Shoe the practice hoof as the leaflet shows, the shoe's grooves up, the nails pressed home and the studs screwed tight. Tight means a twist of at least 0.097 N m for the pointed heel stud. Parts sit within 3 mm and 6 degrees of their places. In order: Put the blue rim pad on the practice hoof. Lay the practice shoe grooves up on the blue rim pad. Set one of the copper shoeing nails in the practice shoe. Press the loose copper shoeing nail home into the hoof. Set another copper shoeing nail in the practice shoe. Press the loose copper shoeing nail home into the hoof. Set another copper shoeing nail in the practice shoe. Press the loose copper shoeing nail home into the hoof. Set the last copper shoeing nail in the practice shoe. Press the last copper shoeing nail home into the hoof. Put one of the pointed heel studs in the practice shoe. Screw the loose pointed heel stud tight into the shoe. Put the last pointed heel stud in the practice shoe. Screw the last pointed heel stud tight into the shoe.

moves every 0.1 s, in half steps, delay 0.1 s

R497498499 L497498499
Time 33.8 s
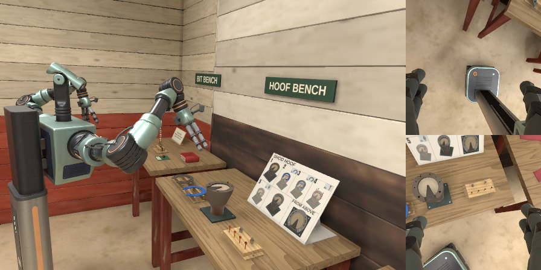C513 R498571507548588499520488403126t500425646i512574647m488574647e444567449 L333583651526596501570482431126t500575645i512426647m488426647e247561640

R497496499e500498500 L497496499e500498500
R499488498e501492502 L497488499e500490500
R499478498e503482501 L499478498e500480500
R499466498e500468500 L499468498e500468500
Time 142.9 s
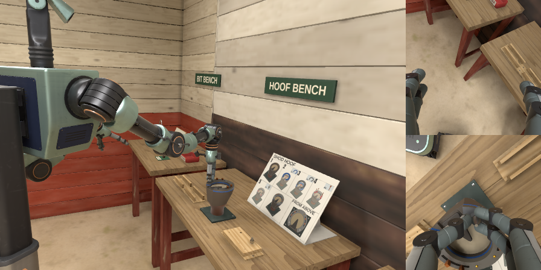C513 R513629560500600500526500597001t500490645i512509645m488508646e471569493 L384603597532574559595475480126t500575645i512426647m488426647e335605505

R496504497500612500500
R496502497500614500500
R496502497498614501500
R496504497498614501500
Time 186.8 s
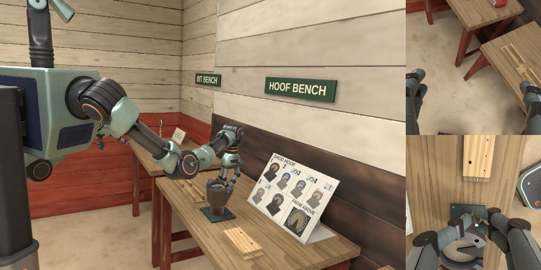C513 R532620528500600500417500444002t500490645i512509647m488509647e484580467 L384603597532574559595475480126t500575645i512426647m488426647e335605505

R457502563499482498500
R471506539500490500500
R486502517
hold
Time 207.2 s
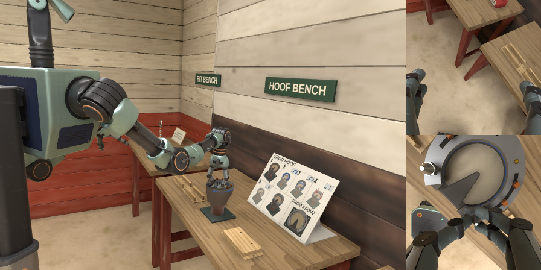C513 R522629542500600500591500459002t500490645i512510646m488509647e476580477 L384603597532574559595475480126t500575645i512426647m488426647e335605505

R500498500500610500500t500518491i500487494m500486493
R500498500500610500500
R502498499500610500500t500513494i500490496m500490496
R502498499500608500500
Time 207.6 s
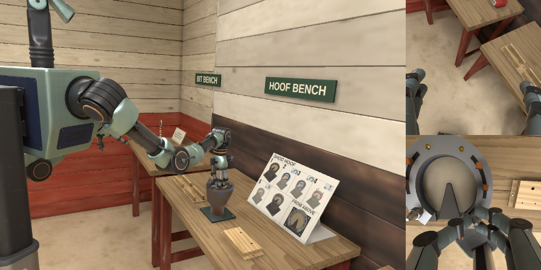C513 R522629542500600500545500410002t500490645i512510646m488508646e476580477 L384603597532574559595475480126t500575645i512426647m488426647e335605505

R502498499499610498500
R501498497499612498500
R501498497500586500500t500515492i500489495m500488494
R501498497500546500500t500514494i500490496m500489495
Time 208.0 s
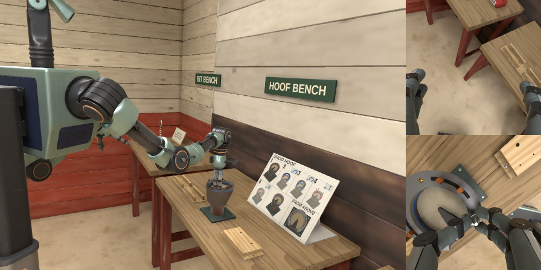C513 R523629542501600500471500404002t500490645i512510646m488509647e476579478 L384603597532574559595475480126t500575645i512426647m488426647e335605505

R498498496
R498498496500502500500
hold
Rt500515493
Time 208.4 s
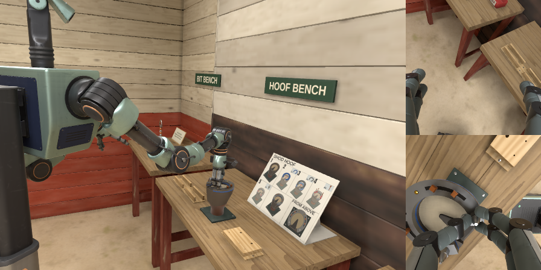C513 R523629542500600500460500409002t500490645i512510646m488509647e476579478 L384603597532574559595475480126t500575645i512426647m488426647e335605505

Rt500508497i500495498m500494498
R498496496500498500500t500499500i500499500m500499500
R498494496500494500500t500498500i500501500m500501500
R499494498500490500500t500498500i500503500m500503500
R497492499500466500500t500497500i500504500m500504500
R497494499500428500500t500495500i500507500m500507500
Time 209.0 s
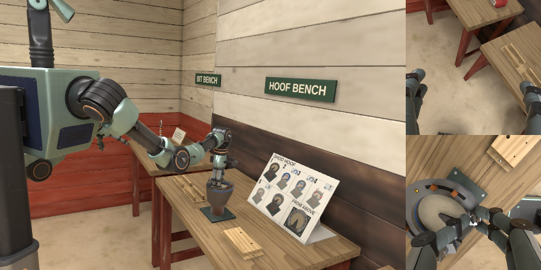C513 R523628542500600500463500407007t500487646i512512647m488510647e476579478 L384603597532574559595475480126t500575645i512426647m488426647e335605505

R495496498500400500500i500505500m500507500
R495498498502390499500i500502500m500505500
R495498496502388499500m500502500
R495498496500388500500
